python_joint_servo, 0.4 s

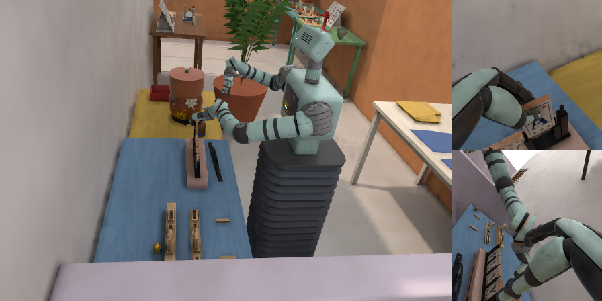R joints -10 58 25 118 150 -88 -31, 314 -316 322, 18 50 -85, 28 80 53, 81, tips 13 -10 103, 18 89 104, 3 90 105. L joints 72 -1 -73 68 44 -67 123, 469 -238 188, 1 -51 -86, -100 1 -2, 6, tips 13 -29 104, 18 -47 106, 4 -47 106. Torso joints 366. Base. Camera 595 1384 1113, -15 -82 -55, -99 12 9
right.servo_j([-0.176, 1.013, 0.438, 2.060, 2.613, -1.532, -0.535])
right.gripper.move(0.081)
right.move_thumb(0.013, -0.010, 0.103)
right.move_index(0.018, 0.089, 0.104)
right.move_middle(0.003, 0.090, 0.105)
left.servo_j([1.257, -0.020, -1.278, 1.195, 0.773, -1.173, 2.150])
left.gripper.move(0.006)
left.move_thumb(0.013, -0.029, 0.104)
left.move_index(0.018, -0.047, 0.106)
left.move_middle(0.004, -0.047, 0.106)
torso.move(0.366)
base.move(0.000, 0.000, 0.000)

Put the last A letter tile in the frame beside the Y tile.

left.servo_j([1.297, -0.034, -1.432, 1.127, 0.740, -1.052, 2.242])
left.gripper.move(0.000)
left.move_thumb(0.015, -0.043, 0.099)
left.move_index(0.017, -0.039, 0.102)
left.move_middle(0.004, -0.042, 0.103)
